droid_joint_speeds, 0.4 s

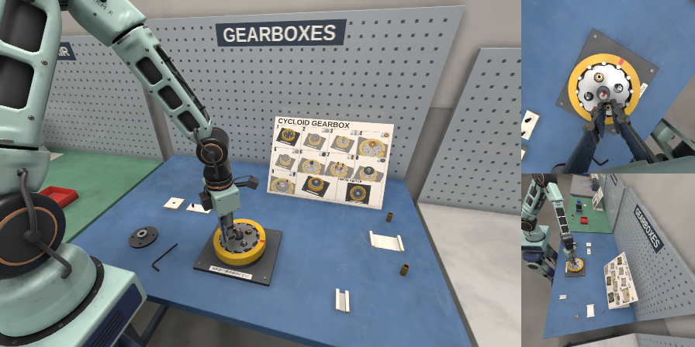R joints -5 31 -37 134 45 27 -26, 333 -165 79, 1 -1 -100, -69 -72 0, 14. Torso joints 442. Base. Camera -81 -398 584, 80 25 -54, 28 -96 -3

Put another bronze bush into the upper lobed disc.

[0.00, 0.00, 0.00, 0.00, 0.00, -0.01, 0.00, 0.79, 0.000, 0.000, 0.000, 0.000]
